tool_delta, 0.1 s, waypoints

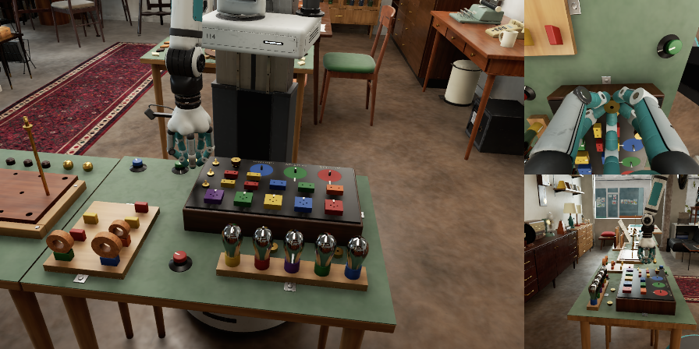R -161 518 899, 0 100 0, 88 0 47, 19, tips 0 -17 146, 17 -6 147, 11 14 146, -10 14 147, -16 -5 146. Base. Camera 633, 2 53 85, 100 -3 0

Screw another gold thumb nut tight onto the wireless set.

R487531493500500459486t500516491i477509484m486481485r515480484l522508484
